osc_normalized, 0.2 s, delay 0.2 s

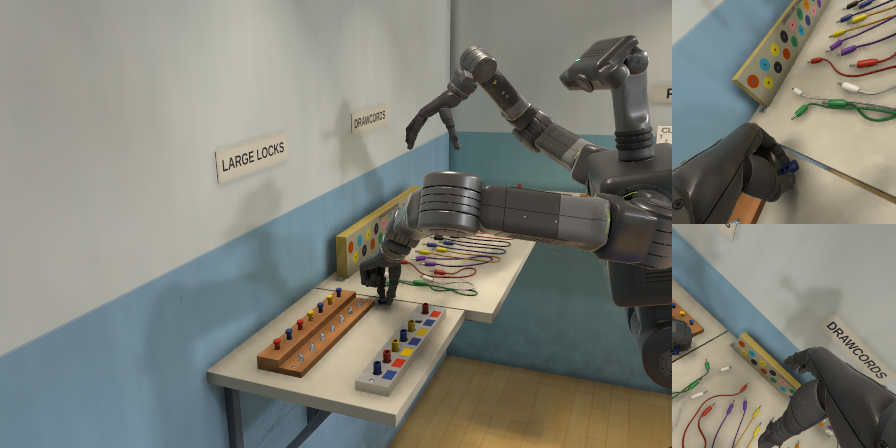R 479 -294 325, 0 0 -100, 100 0 0, 96, tips 15 -12 123, 21 106 124, 4 106 125, -13 107 122, -28 104 102. L 551 -24 15, 1 0 -100, -69 72 0, 4, tips 15 -33 124, 16 -60 125, 7 -44 72, -10 -40 64, -21 -40 57. Base. Camera 266 1295 583, 28 -92 -28, -96 -28 -4

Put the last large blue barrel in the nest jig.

[0.000, 0.000, 0.000, 0.000, 0.000, 0.000, -1.00, 0.000, 0.000, 0.000, 0.000, 0.000, 0.000, 0.000, 0.000, 0.000, 0.000, 0.000, 0.000, 0.000, 0.000, 0.000, -0.048, 0.030, -0.001, -0.011, 0.004, 0.176, 1.00, 0.000, 0.000, 0.000, 0.000, 0.000, 0.000, 0.000, 0.000, 0.000, 0.000, 0.000, 0.000, 0.000, 0.000, 0.000, 0.000, 0.000, 0.000]
